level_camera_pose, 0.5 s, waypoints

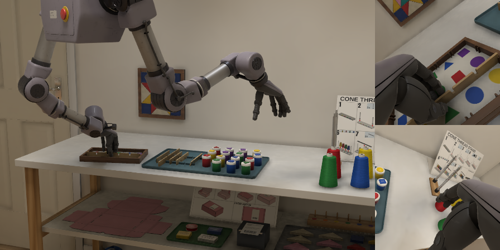R 285 347 1870, 0 100 0, 79 0 61, 96, tips 15 -12 123, 26 105 124, 5 106 125, -16 106 122, -40 102 103. L -329 582 2234, 7 100 7, -26 8 -96, 12, tips 15 -34 124, 22 -62 126, 5 -60 125, -12 -58 121, -30 -55 110. Base. Camera 610, 0 20 98, 100 0 0
R571587718500600500579500561096t500500500i500500500m500500500r500500500l500500500 L418646809507600507474508404012t500500500i500500500m500500500r500500500l500500500 B500500500

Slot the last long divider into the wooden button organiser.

L418643809507600507474508404014t500502500i500501499m500499500r499498500l498493500
